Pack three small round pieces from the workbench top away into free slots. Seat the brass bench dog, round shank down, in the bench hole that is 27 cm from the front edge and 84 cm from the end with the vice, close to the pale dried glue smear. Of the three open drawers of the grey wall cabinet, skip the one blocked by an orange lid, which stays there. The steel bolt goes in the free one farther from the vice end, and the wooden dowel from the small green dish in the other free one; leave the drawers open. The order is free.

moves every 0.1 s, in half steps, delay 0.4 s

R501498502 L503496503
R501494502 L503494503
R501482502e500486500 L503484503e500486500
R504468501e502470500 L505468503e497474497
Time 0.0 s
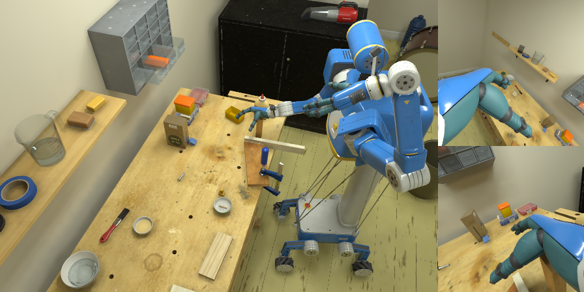C548 R525823582426548453448504585096t515488623i521606624m504606625e637831628 L570670452447554566569482570096t515512623i521394624m504394625e639716417

R504456501e502458500 L505454503e498458500
R503448503e498456500 L503446503e509448506
R501444502e496456499 L503442505e514444509
R501446502e496456499 L505444505e511446507
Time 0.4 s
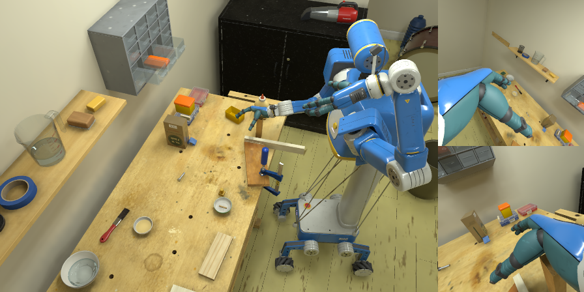C548 R525821582426549453448503585096t515488623i521606624m504606625e637831628 L570668452447554566569482570096t515512623i521394624m504394625e639715418

R503452503e500456500 L505450505e504454501
R503454503e502456500 L503454503e499458498
R502456500e502456500 L501456502e495460497
R502454500e500456500 L503454503e498456500
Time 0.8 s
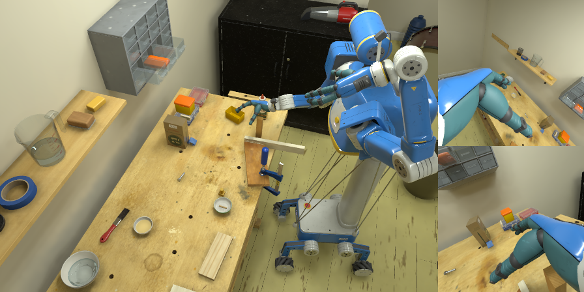C548 R525811582426548453448503585096t515488623i521606624m504606625e636822628 L570657452447554566569482570096t515512623i521394624m504394625e641705419

R501456502e500456500 L503454503e498458500
R503456503e502456500 L505454503e498458500
R503454503e500456500 L505452503e500456500
R503452503e500456500 L505452503e500456500
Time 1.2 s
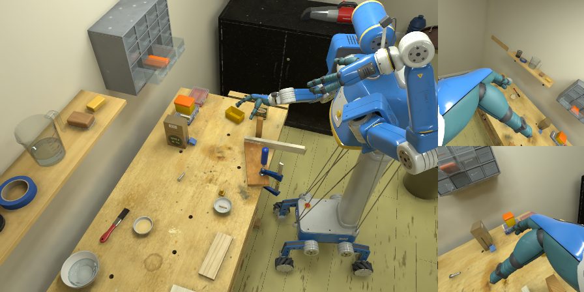C548 R525801582426549453448503585096t515488623i521606624m504606625e636812628 L570648452447554566569482570096t515512623i521394624m504394625e641695419

R501460502e502456500 L503458503e493464494
R501474502e508462502 L503472503e480478487
R501488502
hold
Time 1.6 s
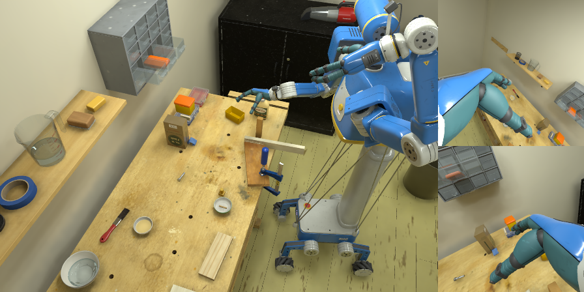C548 R525792582426549453448503585096t515488623i521606624m504606625e636803628 L571639452447554566569482570096t515512623i521394624m504394625e641686419

hold
hold
L505494505
hold
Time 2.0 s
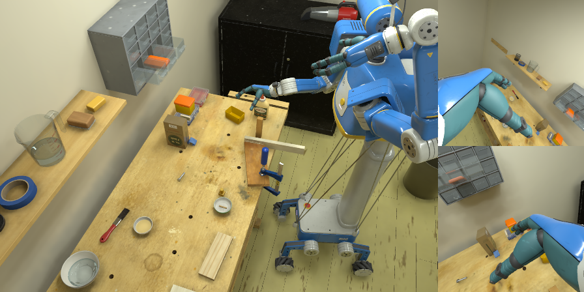C548 R525788582426549453448504585096t515488623i521606624m504606625e637796628 L571634452447554566569482570096t515512623i521394624m504394625e638681417

R504496501 B501502499
B502508497
L502498500 B505517494
B507526491
